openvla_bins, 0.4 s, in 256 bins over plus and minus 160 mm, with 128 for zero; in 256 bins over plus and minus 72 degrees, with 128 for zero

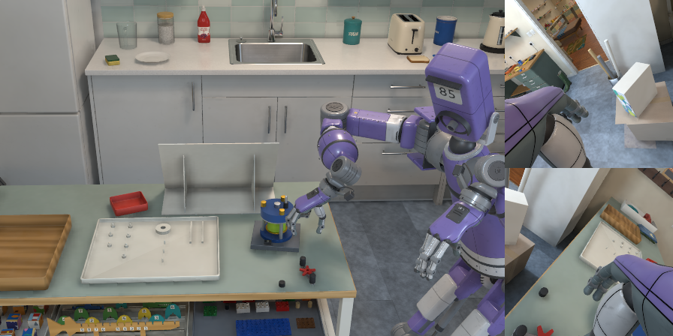R 164 187 1817, -2 88 48, -100 1 -5, 59, tips 15 10 124, 24 84 125, 6 84 125, -10 40 66. L 401 198 1293, -2 88 47, 83 -25 50, 96, tips 15 12 123, 21 -106 124, 4 -106 125, -13 -107 122. Base. Camera 1169, 2 -88 -47

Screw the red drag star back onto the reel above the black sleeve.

132 183 146 128 112 119 155 128 128 128 128 128 128 128 128 128 128 128 128 128 128 128 128 128 128 255 128 128 128 128 128 128 128 128 128 128 128 128 128 128 128
